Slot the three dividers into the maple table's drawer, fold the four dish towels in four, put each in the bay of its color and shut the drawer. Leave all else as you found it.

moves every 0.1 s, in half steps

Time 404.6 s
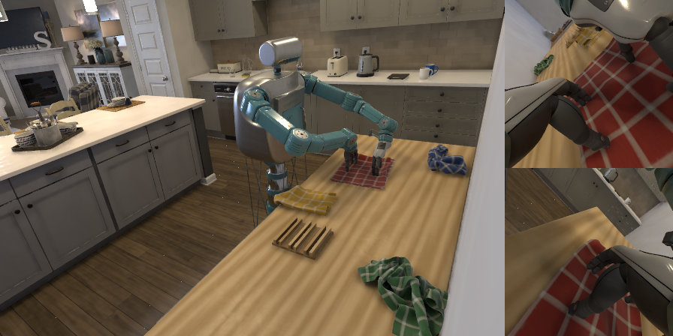C525 R607687621501600501554499584076t515501624i521592626m504592625e536625563 L635686603500600499554501584077t515500625i521408625m504408625e625622686

Rt500506500i500496500m500495500 Lt500496500i500505500m500505501
R500506498t500506501i500495500m500495501 L502506502t500496500i500505500m500505501
Rt500506501m500495501 Lt500496500i500505500m500505500
Ri500495500m500495500 L502508502t500495500i500505500m500505500
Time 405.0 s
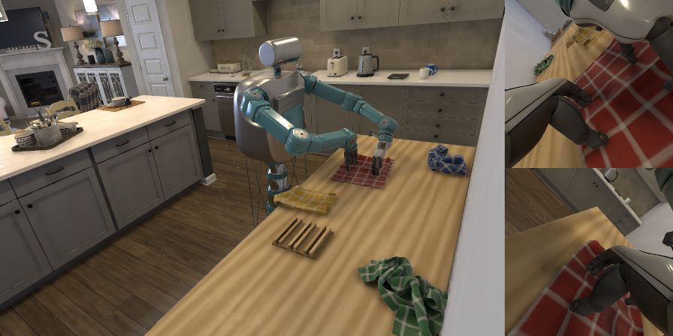C525 R607686621501600501554499584065t515507625i521586625m504587625e537625563 L635686603500600499554501584066t515495624i521414625m504413625e625622686

Rt500504500i500495500m500495500 Lt500495500i500505500m500505500
Ri500495500m500495500 Li500505500m500505500
R500506498i500495500m500495500 Lt500495500i500505500m500505500
Rt500503500i500495500m500495500 Lt500495500i500505500m500505500
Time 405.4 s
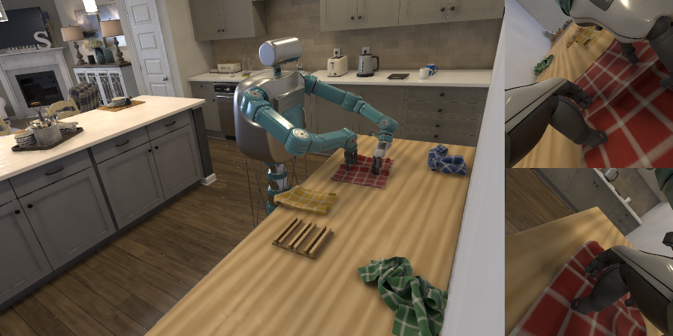C525 R607686621500600500554500584057t515509625i521581625m504581625e537625563 L635686603500600499554501584058t515492624i521418625m504419625e625622686

Rt500504500i500495500m500495500 Lt500495500i500505500m500505500
Ri500495500m500495500 L500506502t500495500i500505500m500505500
Rt500504500i500495500m500495500 Lt500495500i500505500m500505500
Rt500505500i500495500m500495500 Lt500495500i500505500m500504500
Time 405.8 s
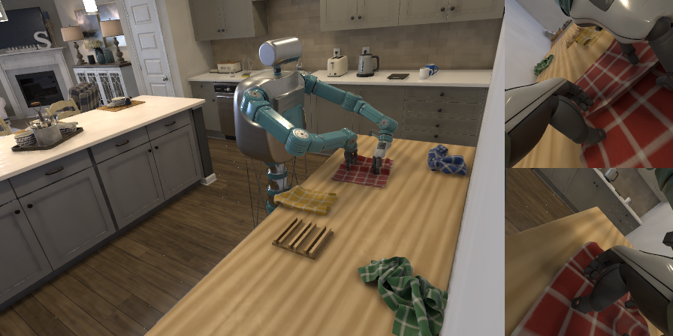C525 R607686621500600500554500584051t515511625i521577626m504576625e537625563 L635686603500600499554501584050t515488624i521422625m504423625e625622686

Ri500495500m500495500 Lt500495500i500505500m500504500
Rt501505500i500495500m500495500 L503508504t500495500i500505500m500504500
Rt501505500i500495500m500495500 Lt500495500i500505500m500504500
Rt501506500i500494500m500495500 Lt500495500i500505500m500504500
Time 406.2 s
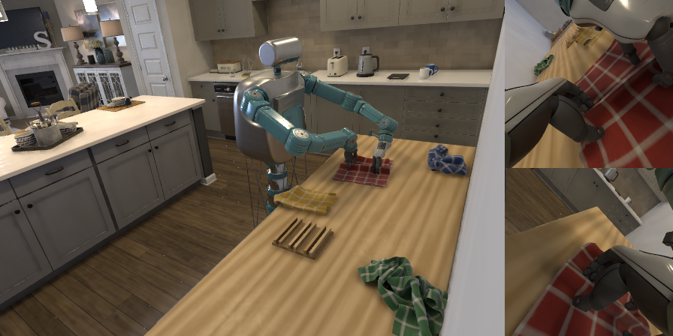C525 R607686621500600500554500584041t515515625i521571626m504570625e537625563 L635686603500600499554501584040t515483624i521427625m504429625e625622686

Rt500506500i500494500m500495500 Lt500495500i500505500m500504500
Rt500506500i500494500m500495500 Lt500495500i500505500m500504500
Rt500506500i500494500m500495500 L500508502t500495500i500505500m500504500
R500506498t500506500i500494500m500495500 Lt501495500i500505500m500504500
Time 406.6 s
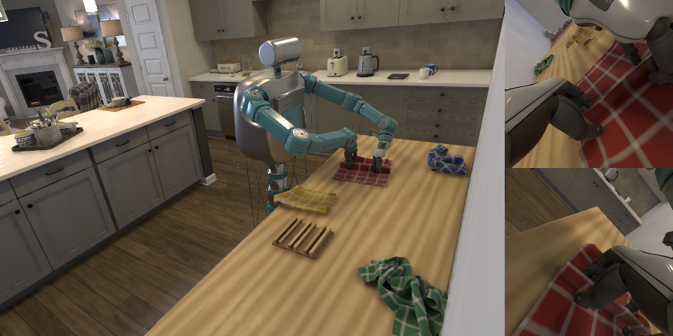C525 R607686621500600500554500584029t515520625i521564626m504564625e537625563 L635686603500600499554501584030t515478625i521432625m504433625e625622686

Rt500507500i500494500m500495500 Lt501495500i500505500m500504500
Rt500507500i500494500m500495500 L502506502t501494500i500506500m500504500
Rt500507500i500493500m500495500 Lt500494500i500506500m500504500
Rt500508500i500493500m500495500 Lt500494500i500506500m500504500
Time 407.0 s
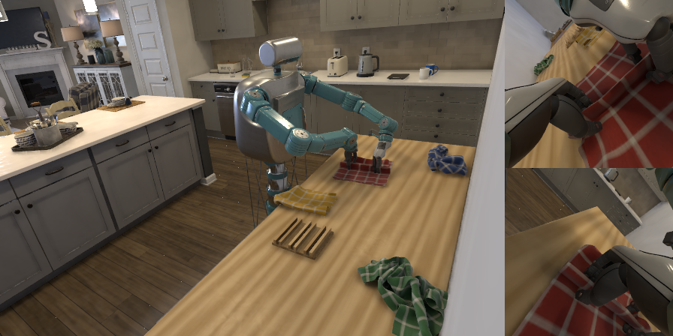C525 R607686621500600500554500584017t515526625i521557626m504558625e537625563 L635686603500600500554500584019t515473625i521438626m504438625e625622686

Rt500508499i500493499m500495500 Lt500494500i500506500m500504501
R500506498t500508500i500492499m500495500 Lt500494499i500506499m500505500
Rt500508499i500493498m500495499 L501508504t500494500i500507500m500505500
Rt500503500m500494500 Lt500494500i500507500m500506500
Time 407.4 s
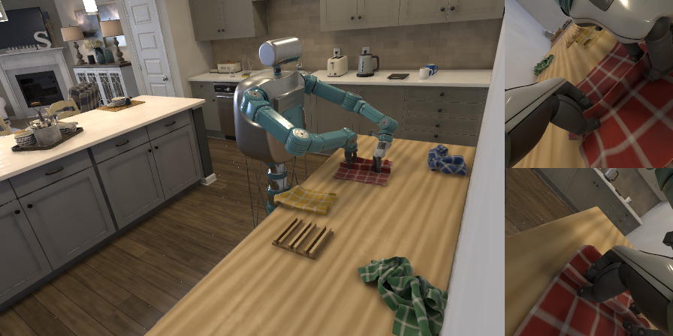C525 R607686621500600500554500584005t515531625i522550625m504552625e537625563 L635686603500600499554501584010t515468625i521443626m504443626e625622686

R500506500t500502499m500495500 Lt500494500i500507500m500506500
Rt501508498i499498499m500499499 L503508504t500492499i500509497m500506499
Rt501516496i498494498m500498498 Lt500496499i500507498m500507499
Rt502522494i498490496m501496497 Lt500495498i499502499m500502499
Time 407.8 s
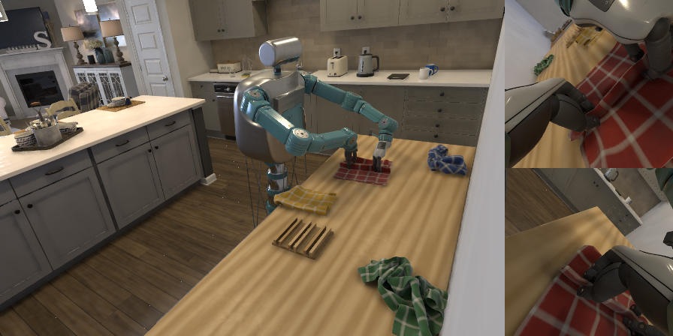C525 R607686621500600500554500584003t515533625i521550625m504551625e537625563 L635686603500600500554500584002t515466626i522449626m504448626e625622686

Rt502522493i499488495m501494497 Lt501488497i498507498m500503498
Ri499487495 L502506502t502481494i498511496m500505497
Lt502477492i499513495m501507497
hold
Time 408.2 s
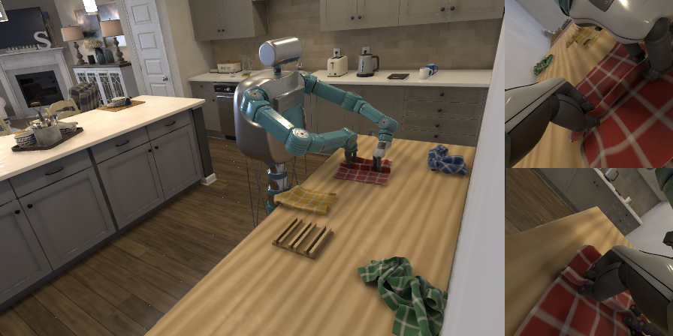C525 R607686621500600500554500584001t514534625i521549625m504551626e537625563 L635686603500600500554500584000t515465625i523450626m504449626e625622686

Rt502521493
L500506502
hold
hold
hold
R498508498 L500508502
hold
R498506498
L502506502
hold
Lt502478492
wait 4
R498500498 L500500502
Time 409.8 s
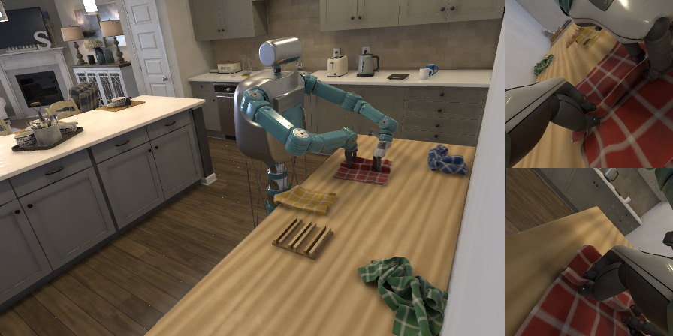C525 R607686621500600500554500584001t514535625i521549625m504551626e537625563 L635686603500600500554500584000t515465625i525451625m505449626e625622686

R498492498 L500490502
R500474500m500492496 L502474500
R500458502i499488495 L502458500
R498450500 L500452500
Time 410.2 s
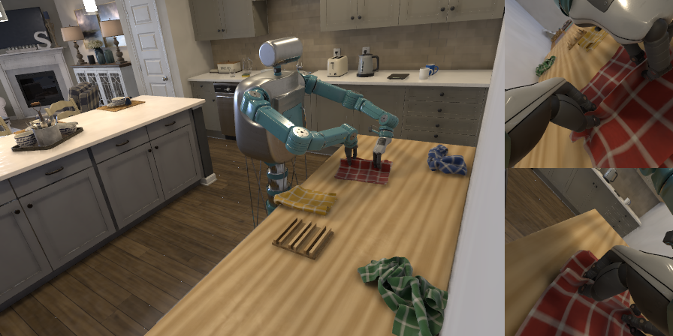C525 R607680621500600500554500584000t514535625i522549625m504552626e537622562 L635680604500600500554500584000t515464625i525451625m505450626e627620687

R498450500 L502450500i495511495
R500450500t503521493 L502448500
R498450502i497488495 L500448502
R495450505 L496450503500502500500
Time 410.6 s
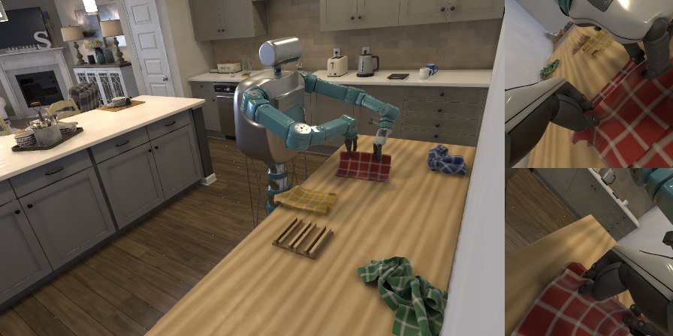C525 R607669621500600500554500584000t514535625i520549625m504552626e537618560 L635669604500600500554500584000t515464625i522449626m505450625e629615689

R493454507 L493452505i498514495
R490456510 L489454508e513474516
R486456513500502500500 L488456512500502500500
R483458517e502472491 L485458515
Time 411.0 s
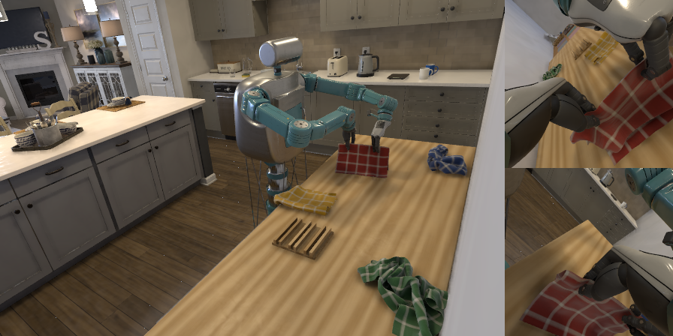C525 R605659624500600500555500584000t513535625i519549625m504552626e537613558 L633659606500600500555500584000t515464625i523451625m505450625e632610693

R479460520500502500500 L479460516500502500500
R477462521 L475462519500504500500
R476464523500502502500 L474462521
R476464525500504502500 L474464521
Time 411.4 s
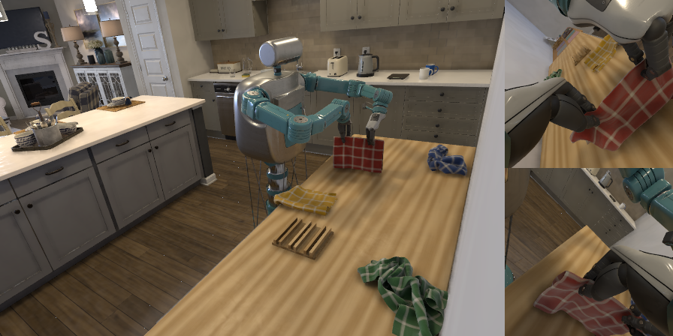C525 R600651628500600500556500583000t513535625i519549625m504552626e538608557 L627651610501600500556500583000t515464625i523451625m505450625e634607698

R478468523 L475466521500502500500
R483476516500502500500 L481474516
R490484510 L487484509502502502500
R495492505 L495494505502502502500
